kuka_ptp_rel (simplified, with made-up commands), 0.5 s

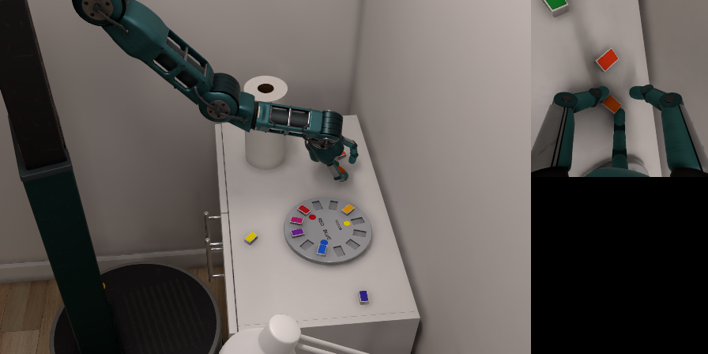R joints 23 35 45 34 -88 19, 611 -118 23, 54 4 -84, 48 -83 28, 36, tips 0 -27 153, 22 13 153, -23 13 153. Torso joints 741. Base. Camera -79 -1288 1255, 27 67 -69, 93 -37 0

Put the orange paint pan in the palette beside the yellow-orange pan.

PTP_REL {A1 0.00, A2 -0.14, A3 0.31, A4 0.00, A5 -0.12, A6 0.08}
GRIP(15.1)
SET_thumb({thumb_x 0.0, thumb_y 3.1, thumb_z -1.6})
SET_index({index_x -4.4, index_y -2.1, index_z -2.0})
SET_middle({middle_x 5.2, middle_y -2.8, middle_z -2.3})
